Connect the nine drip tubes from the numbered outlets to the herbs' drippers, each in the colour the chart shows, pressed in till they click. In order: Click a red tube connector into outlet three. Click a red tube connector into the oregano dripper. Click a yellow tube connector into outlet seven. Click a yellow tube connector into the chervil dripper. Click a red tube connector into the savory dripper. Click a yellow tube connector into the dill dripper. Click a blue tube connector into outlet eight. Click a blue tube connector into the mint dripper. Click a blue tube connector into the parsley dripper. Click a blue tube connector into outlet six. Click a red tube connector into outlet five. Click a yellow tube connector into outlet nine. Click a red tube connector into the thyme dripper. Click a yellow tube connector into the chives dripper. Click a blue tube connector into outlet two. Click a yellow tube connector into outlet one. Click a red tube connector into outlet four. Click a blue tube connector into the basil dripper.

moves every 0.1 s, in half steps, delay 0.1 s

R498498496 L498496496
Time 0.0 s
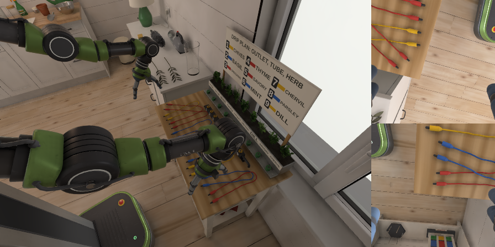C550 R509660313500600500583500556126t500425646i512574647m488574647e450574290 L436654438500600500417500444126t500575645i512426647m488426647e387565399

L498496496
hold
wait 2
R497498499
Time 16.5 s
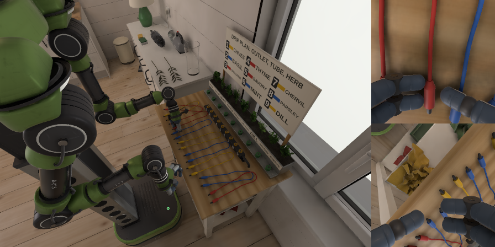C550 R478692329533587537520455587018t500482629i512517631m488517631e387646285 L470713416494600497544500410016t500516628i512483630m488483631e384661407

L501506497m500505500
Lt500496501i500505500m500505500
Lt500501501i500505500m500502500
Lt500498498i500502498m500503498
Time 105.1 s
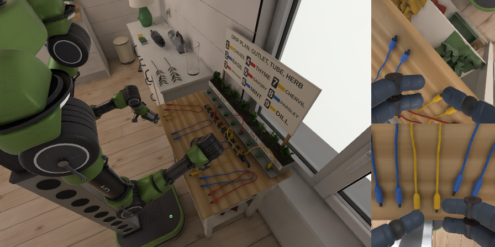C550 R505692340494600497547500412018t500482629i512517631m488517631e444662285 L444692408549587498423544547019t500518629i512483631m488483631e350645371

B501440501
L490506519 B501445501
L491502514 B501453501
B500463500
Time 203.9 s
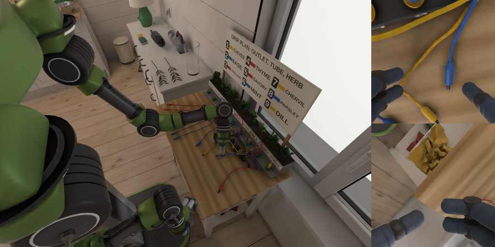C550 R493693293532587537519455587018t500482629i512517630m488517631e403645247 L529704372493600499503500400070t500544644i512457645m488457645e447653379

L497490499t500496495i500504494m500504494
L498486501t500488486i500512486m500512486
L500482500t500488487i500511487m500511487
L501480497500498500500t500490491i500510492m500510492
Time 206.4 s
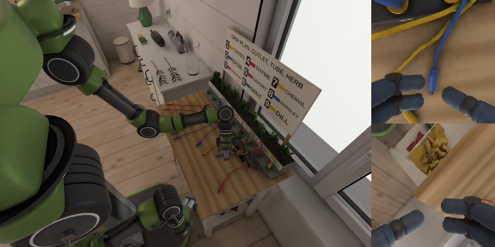C550 R493693293532587537519455587018t500482629i512517630m488517631e403645247 L532706367493600499514499401018t500518629i512483631m488483630e447653378

L498532501500500500500
L498528501
L498520501
hold
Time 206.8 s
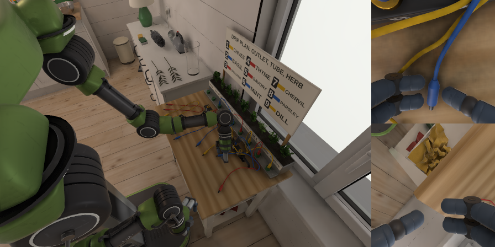C550 R493693293532587537519455587018t500482629i512517630m488517631e403645247 L531713367493600499514500401018t500518629i512483631m488483630e447653378

hold
Lt500497501i500504500m500504500
Lt500496501i500505500m500505500
L498506501m500505500
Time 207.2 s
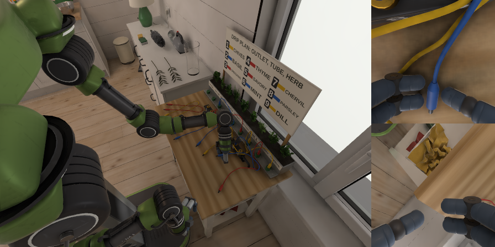C550 R493693293532587537519455587018t500482629i512517630m488517631e404645247 L532713367494600499514499401016t500517628i512484630m488484630e447653378

Lt500496501i500505500m500505500
Lt500501501i500505500m500501500
Lt500501501i500500501
Lt500494497i500504498m500506497
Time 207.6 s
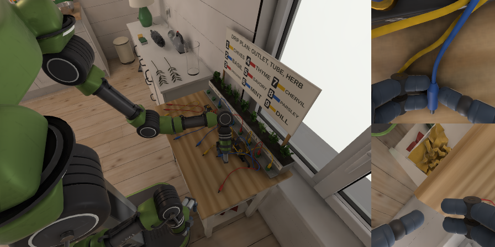C550 R493693293532587537519455587018t500482629i512517630m488517631e404645247 L532713367494600499514499401008t500513629i512489631m488488631e447653378

Lt500487492i500509494m500511493
Lt500483488i500513492m500515491
hold
L497504499t500485490
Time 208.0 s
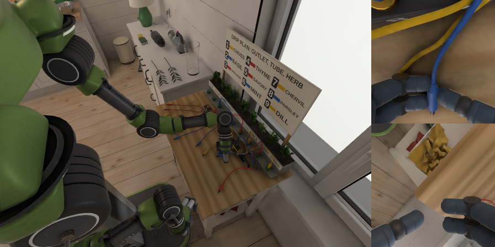C550 R493693293532587537519455587018t500482629i512517630m488517631e404645247 L532713367494600499514500401005t500511627i512490629m488489630e447653378

Lm500513493
L497502499i500512494
L497494499
L497486499
L497474499
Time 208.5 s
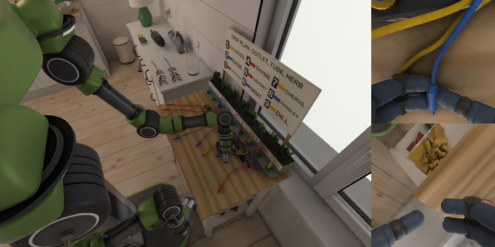C550 R493693293532587537519455587018t500482629i512517630m488517631e404645247 L532713367494600499514500401005t500511626i512490629m488489630e447653378

L497466499
L497460499
L498460501
L498470501
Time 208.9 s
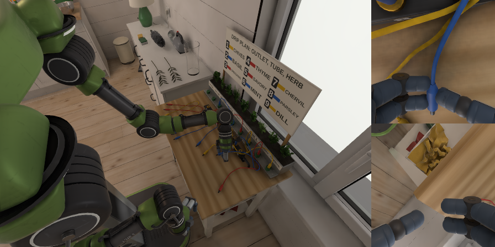C550 R493693293532587537519455587018t500482629i512517630m488517631e403645247 L531708367493600499514500401005t500511626i512489630m488489630e447653378

hold
hold
hold
hold
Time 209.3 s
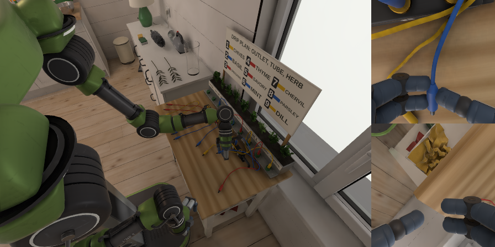C550 R493693293532587537519455587018t500482629i512517630m488517631e404645247 L532705367493600499514500401005t500511626i512489630m488489630e447653378

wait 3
L498466501
L498432501
L498394508
L496378518501500497500
